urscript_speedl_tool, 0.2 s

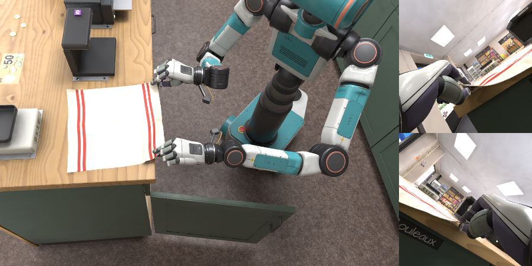R -74 891 693, -82 58 -2, -58 -82 -1, 0, tips 15 40 122, 21 53 120, 5 36 99, -9 29 92, -21 31 87. L -42 892 422, -81 58 -6, 58 81 5, 0, tips 18 -48 118, 22 -61 122, 5 -29 74, -8 -26 70, -18 -29 63. Camera 1769, 8 87 49, 100 -9 0

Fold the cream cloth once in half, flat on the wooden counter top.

speedl(in_tool([0.003, 0.072, -0.068, 0.08, -0.01, 0.00]), a=5) # right
rq_move(255) # right
set_thumb([0.005, 0.000, 0.000]) # right
set_index([0.002, 0.009, 0.003]) # right
set_middle([0.000, 0.000, 0.000]) # right
set_ring([0.000, 0.000, 0.000]) # right
set_little([0.000, 0.000, 0.000]) # right
speedl(in_tool([-0.007, -0.077, -0.047, -0.16, 0.00, 0.00]), a=5) # left
rq_move(255) # left
set_thumb([0.000, 0.000, 0.000]) # left
set_index([0.000, 0.000, 0.000]) # left
set_middle([0.000, 0.000, 0.000]) # left
set_ring([0.000, 0.000, 0.000]) # left
set_little([0.000, 0.000, 0.000]) # left
